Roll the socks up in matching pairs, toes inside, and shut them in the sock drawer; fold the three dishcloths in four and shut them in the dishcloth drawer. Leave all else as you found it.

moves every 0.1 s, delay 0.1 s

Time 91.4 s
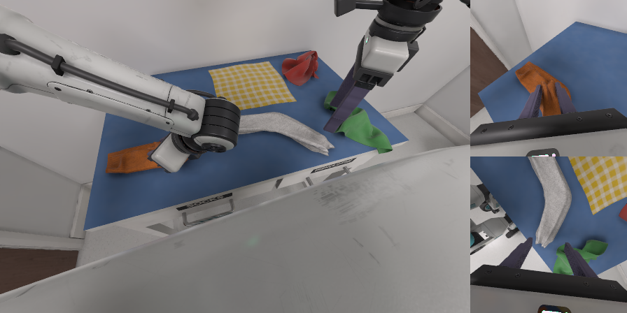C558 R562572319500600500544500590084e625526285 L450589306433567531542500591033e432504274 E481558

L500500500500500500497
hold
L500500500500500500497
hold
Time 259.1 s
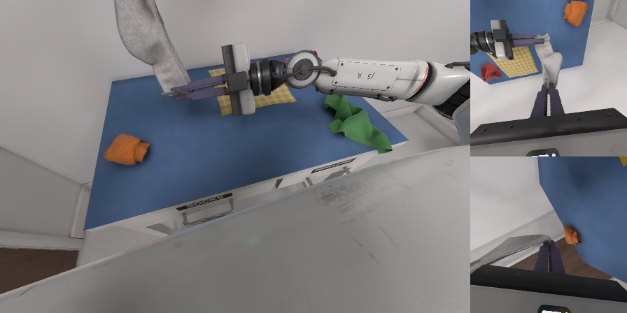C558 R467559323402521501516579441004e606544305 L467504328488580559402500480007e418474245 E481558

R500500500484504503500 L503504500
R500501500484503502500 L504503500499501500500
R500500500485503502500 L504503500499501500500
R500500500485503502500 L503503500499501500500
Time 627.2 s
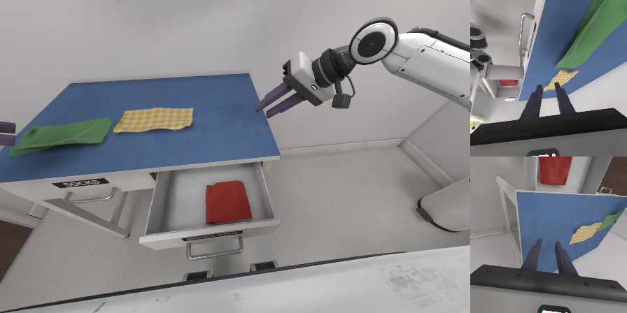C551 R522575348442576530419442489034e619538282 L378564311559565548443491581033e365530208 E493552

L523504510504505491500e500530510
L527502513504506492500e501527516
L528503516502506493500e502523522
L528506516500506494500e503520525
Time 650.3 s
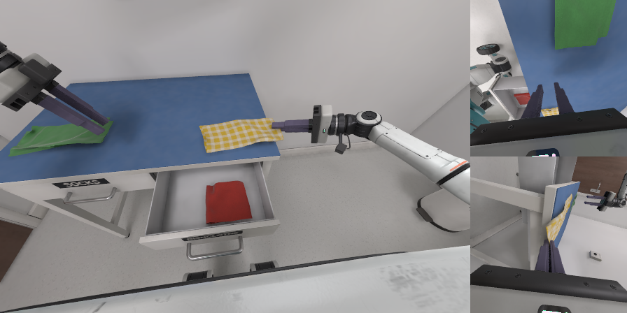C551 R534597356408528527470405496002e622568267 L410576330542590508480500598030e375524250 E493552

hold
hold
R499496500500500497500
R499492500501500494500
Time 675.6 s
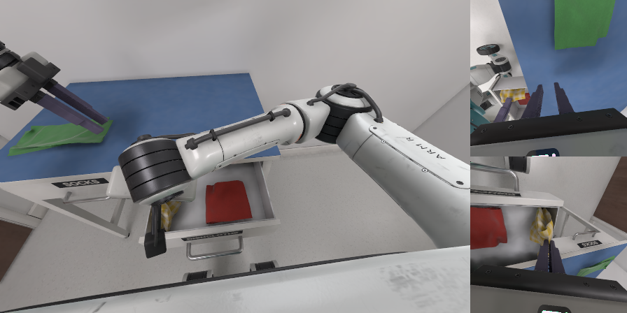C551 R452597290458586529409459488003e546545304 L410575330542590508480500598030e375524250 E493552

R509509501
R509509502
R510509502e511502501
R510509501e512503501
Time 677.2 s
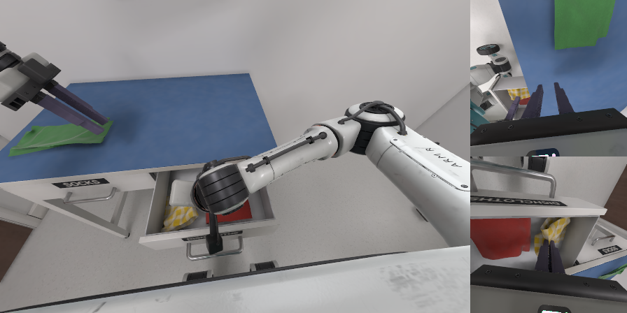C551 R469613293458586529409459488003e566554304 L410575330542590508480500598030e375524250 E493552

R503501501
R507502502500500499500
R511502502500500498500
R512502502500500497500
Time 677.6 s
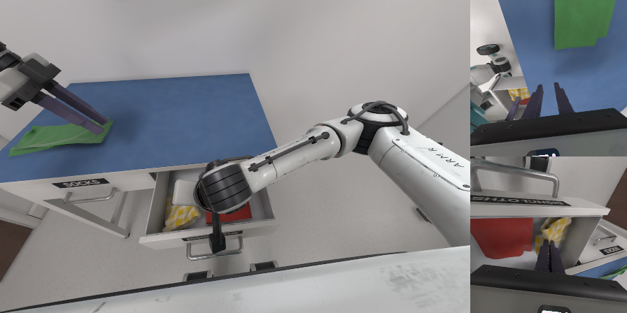C551 R471613293459586529409460488003e567554304 L410575330542590508480500598030e375524250 E493552

R512503501500500497500
R512503502500500497500e506496500
R510503502500500498500e505495500
R507502501500500498500
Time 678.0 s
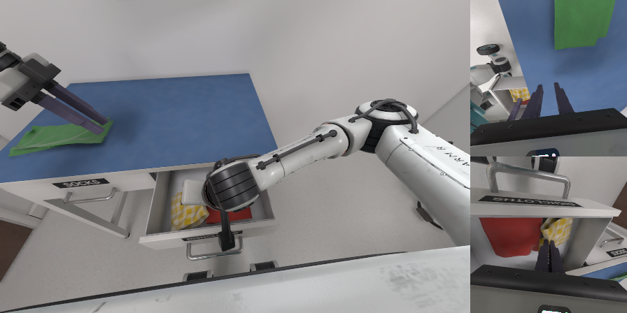C551 R476614294463588529407465488003e570552304 L410575330542590508480500598030e375524250 E493552

hold
R501500500
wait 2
R502495501
R504490501501500499500
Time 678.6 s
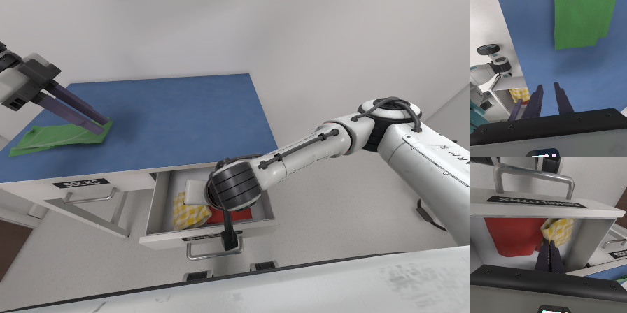C551 R478615294464588529407466488003e571552305 L410575330542590508480500598030e375524250 E493552

R505487502501500498500
R505486502500500497500
R506488502500500497500
R507490502500500497500
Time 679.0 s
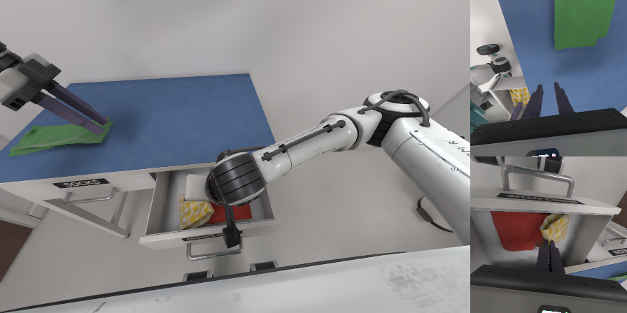C551 R480609295466589530406468488003e571548305 L410575330542590508480500598030e375524250 E493552

R509494502500500498500
R511497503500500498500
R513498503500500497500
R514498503499500497500
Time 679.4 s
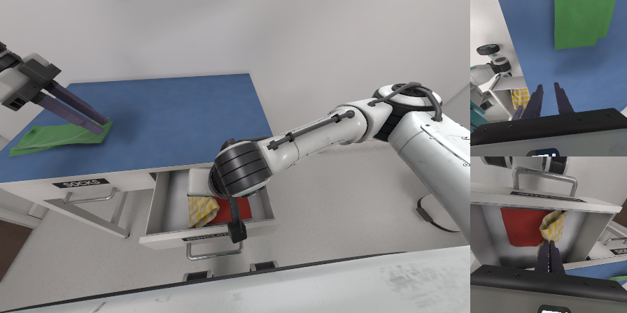C551 R484606296469590530405472487003e573545305 L410575330542590508480500598030e375524250 E493552

R512499503499500498500
R509500502500500498500
R504500501
hold
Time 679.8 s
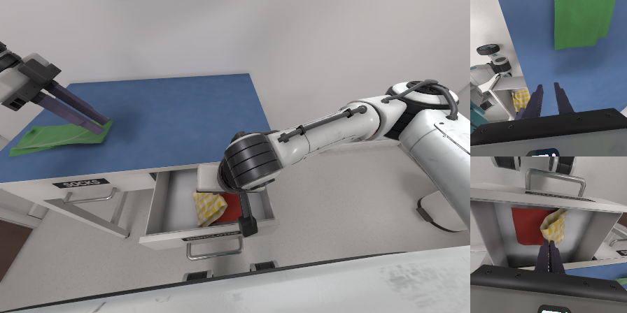C551 R489606297473592529404475487003e577544305 L410575330542590508480500598030e375524250 E493552

R501500500
hold
hold
hold
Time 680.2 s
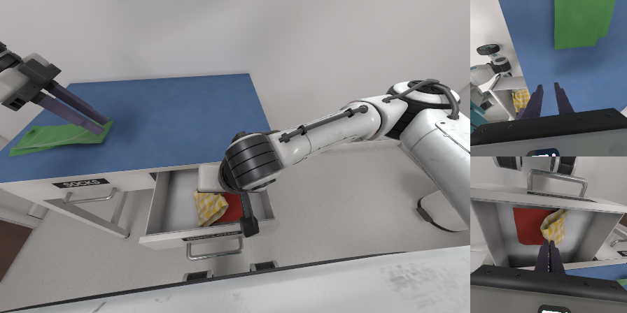C551 R489606297473592530404476487003e578544305 L410575330542590508480500598030e375524250 E493552

hold
R503501501500500499500e501497500
R507503502e505496499
R510504502500500498500
R512505502500500497500
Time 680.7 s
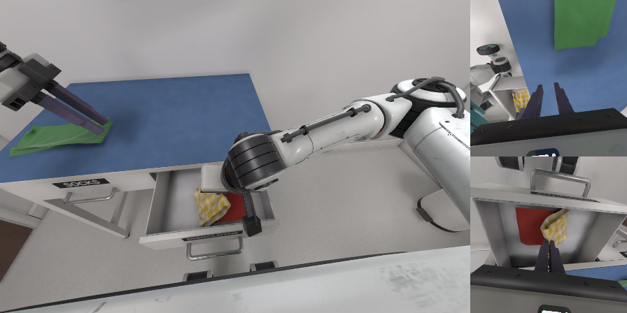C551 R491607298474592530403477487003e579543305 L410575330542590508480500598030e375524250 E493552

R512506502500500497500
R512507502500500498500
R513509502500500498500
R513510502499500498500
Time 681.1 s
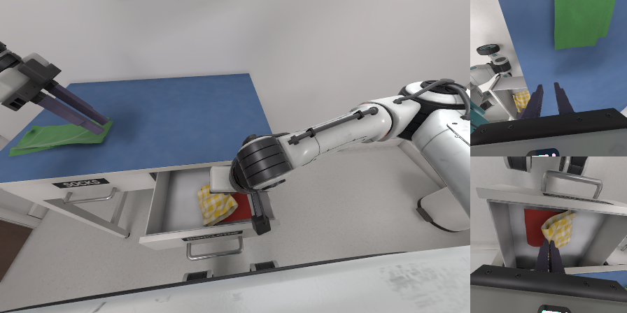C551 R496609299477593530403480487003e582543304 L410575330542590508480500598030e375524250 E493552

R512512502
R511513502499500499500
R510514502
R508514501
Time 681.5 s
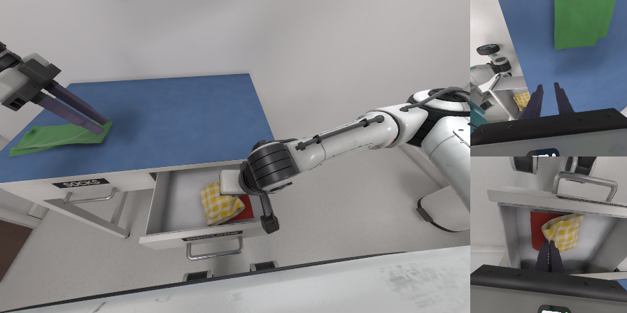C551 R502615300479594528402482487003e587546302 L410575330542590508480500598030e375524250 E493552

R507512501
R505510500
R502506500
hold
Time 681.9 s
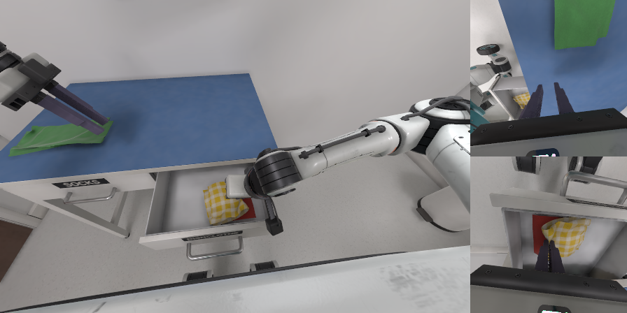C551 R505620300479594528402482487003e591549300 L410575330542590508480500598030e375524250 E493552

hold
R500500500500500500510
R500499500500500500506
hold
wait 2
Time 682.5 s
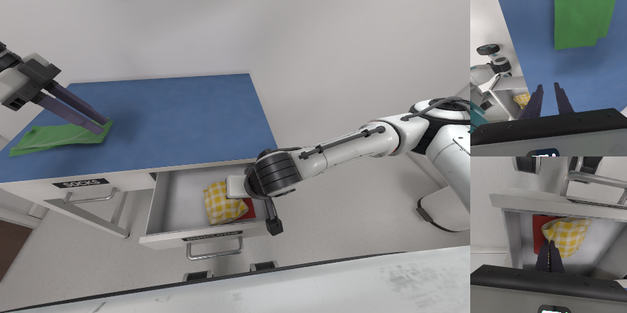C551 R505620300479594528402482487003e591549300 L410575330542590508480500598030e375524250 E493552

R500500500500500500497
hold
R500500500500500500506
hold
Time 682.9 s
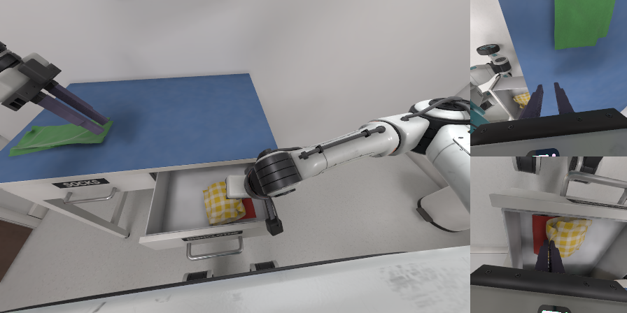C551 R505620300479594528402482487003e591549300 L410575330542590508480500598030e375524250 E493552

hold
hold
hold
R500500500500500500507
hold
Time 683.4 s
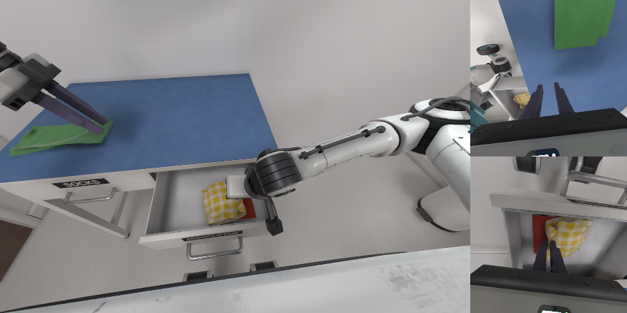C551 R505620300479594528402482487016e591549300 L410575330542590508480500598030e375524250 E493552

R501500500
R503500501
R506500501500500499500
R509500501499500498500
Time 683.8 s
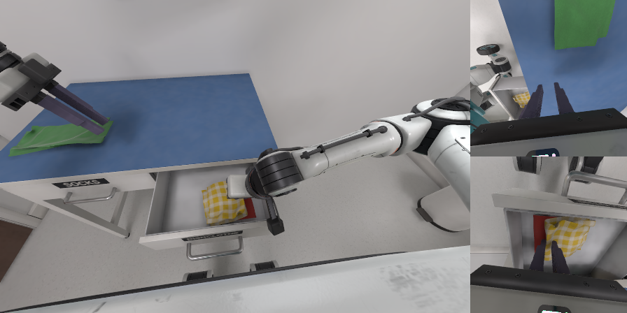C551 R506620300480594528402483487016e592549300 L410575330542590508480500598030e375524250 E493552

R512500501498499498500e510493497
R512499502498499498500
R510499502498500498500
R508496501498500497500
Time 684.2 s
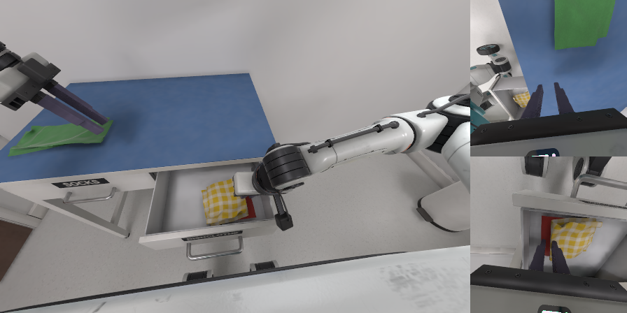C551 R511620301482595526402485487016e595546299 L410575330542590508480500598030e375524250 E493552

R506492501499500495503
R504488501499500495500
R502483500498500495504
R500475501498500497500
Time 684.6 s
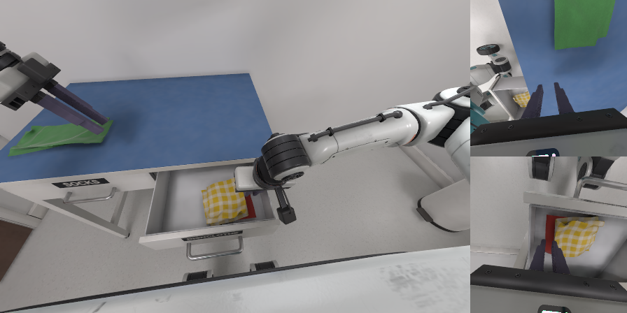C551 R513615301488596524401491487017e595543299 L410575330542590508480500598030e375524250 E493552

R498469502498500498500
R497465503498500498500e495477503 Le500499500
R497463504498500499504e497475501
R501464508498500501500
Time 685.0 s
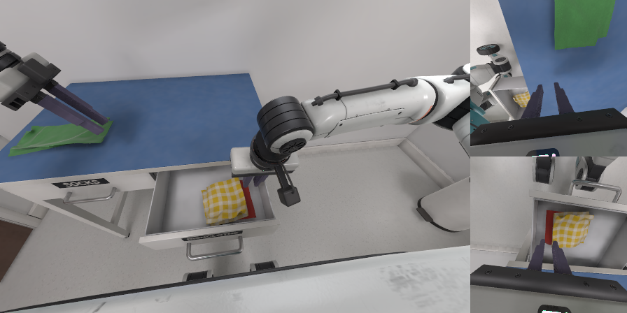C551 R512603302491597521401494487020e592535301 L410575330542591508480500598030e375524250 E493552

R505467513499500503500
R509468519499500505500
R513469523499500506504
R515471525499500506500
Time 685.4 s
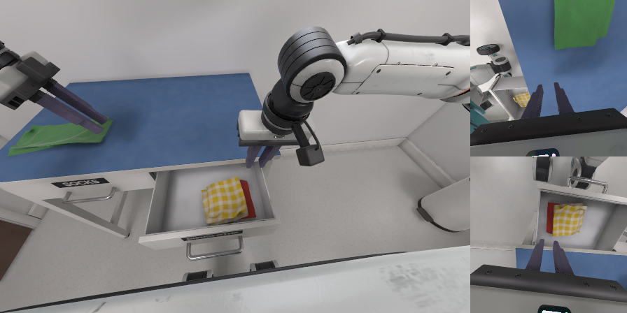C551 R515585309486597519402488487028e598528298 L410575330542590508480500598030e375523250 E493552

R514474525500500506500
R512479521500500505500
R510485516500500503500
R505492509
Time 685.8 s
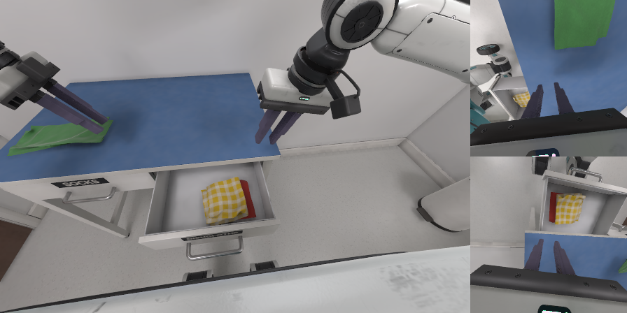C551 R520575318478596518403480487028e607527292 L410575330542590508480500598030e375523250 E493552

R501497502500500500503
R500500500
hold
hold
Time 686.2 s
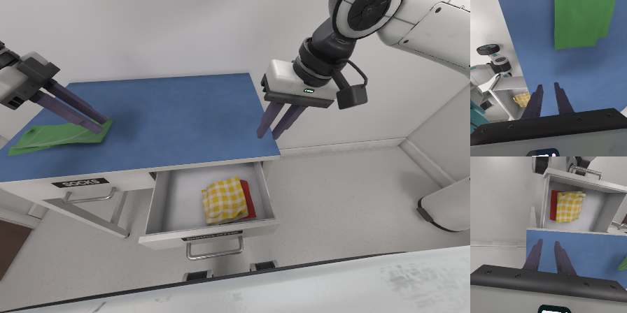C551 R522573320477596518403479487031e608526291 L410575330542590508480500598030e375523250 E493552

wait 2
E509498
E533493
E564487
E586482
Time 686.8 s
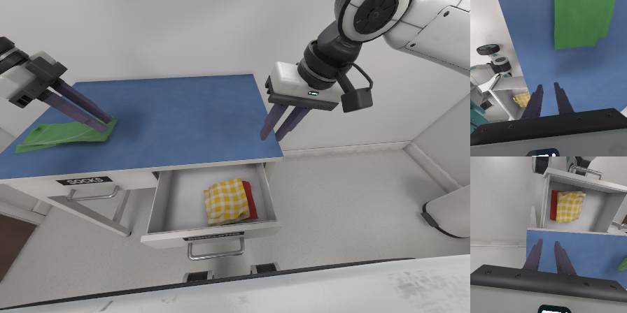C551 R526574319478596519403479491031e611527286 L415575334542590506484500599030e376524255 E496551

E590481
E571484
hold
hold
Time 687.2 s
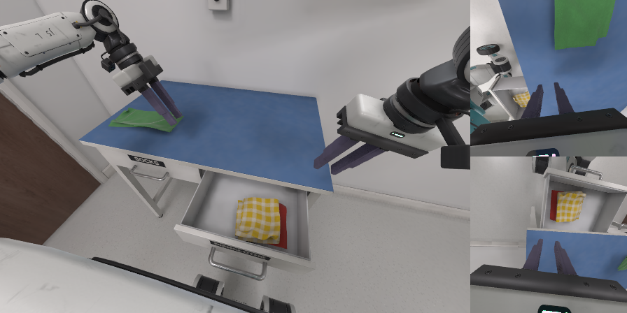C546 R557576304486596525406479527031e625529243 L459577357542590491520500598030e395525297 E516547

hold
hold
hold
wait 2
L491503507501501501500
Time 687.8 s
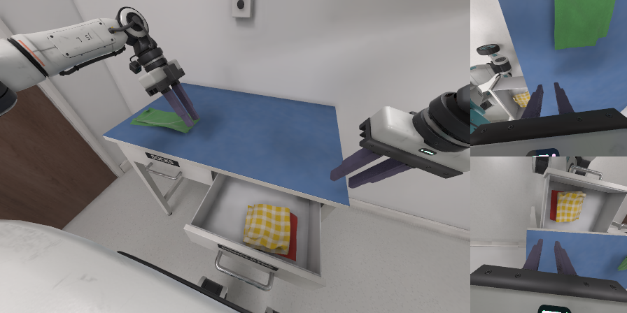C545 R562576300488596526408479532031e626529235 L467577359541590488526500596030e400526304 E520546

L481506515501501503500
L476508520501502504500
L474509522501503504500
L475511520501502504500
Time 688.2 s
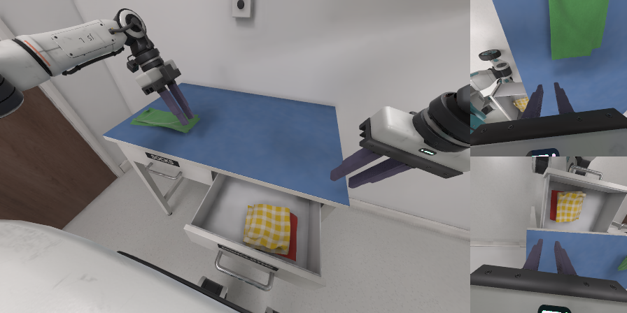C545 R562576300488596526408479532031e626529235 L461579363538592489528500596030e402526305 E520546

L478513517502502504500
L483516515502502504500
L487519512501501503500
L490521509501501503500
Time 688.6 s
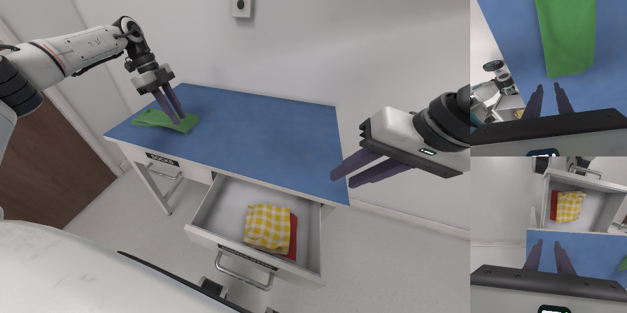C545 R562576300488596526408479532031e626529235 L450585372532594489532500595030e407528308 E520546

L493518506
L497510503
L499503501
hold
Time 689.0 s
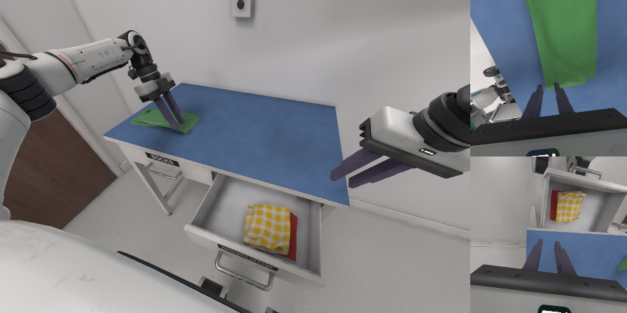C545 R562576300488596526408479532031e626529235 L447592375530595489533501595030e408530310 E520546

hold
L499504500e500498501
L498508501
R500500500 L499510501
L499510500
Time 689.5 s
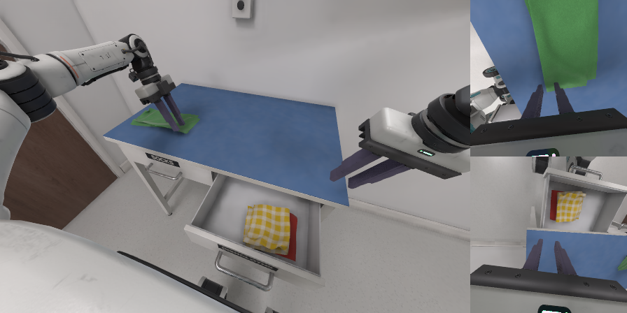C545 R562576300488596526408479532031e626529235 L447595375530595490532500595030e408531310 E520546

L499508500
L499506500
L500504500
L500503500
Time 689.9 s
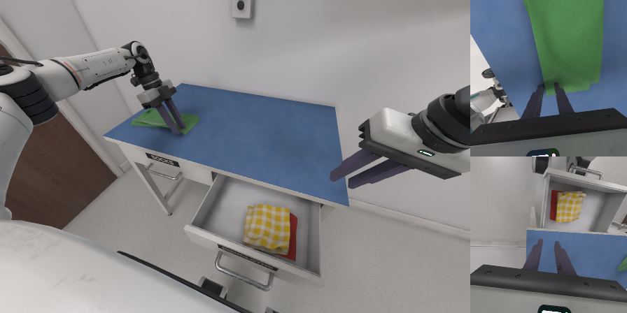C545 R562576300488596526408479532031e626529235 L446599375530595489533500595030e408532310 E520546

L500503500500500501495
L500503501
hold
hold
